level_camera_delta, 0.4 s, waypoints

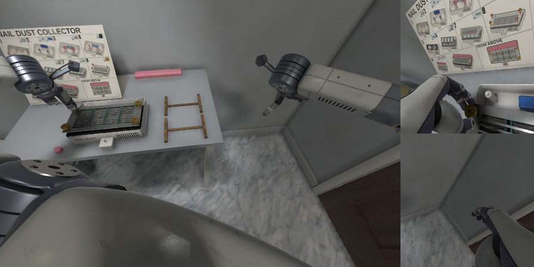R 298 409 422, 1 100 8, 84 -6 54, 96, tips 15 -29 113, 21 122 114, 4 122 115, -12 123 111, -29 119 90. L -492 425 428, 1 100 0, 70 -1 -71, 16, tips 15 -31 124, 24 -62 126, 6 -62 125, -10 -43 56, -22 -42 51. Base. Head 23 54. Camera 520, 0 81 58, 100 0 0

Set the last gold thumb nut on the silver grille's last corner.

R500500500t500500500i500500500m500500499r500501500l500500500 L500499499500500500522t500511500i500487500m500487500r500502503l500502503 B500500500
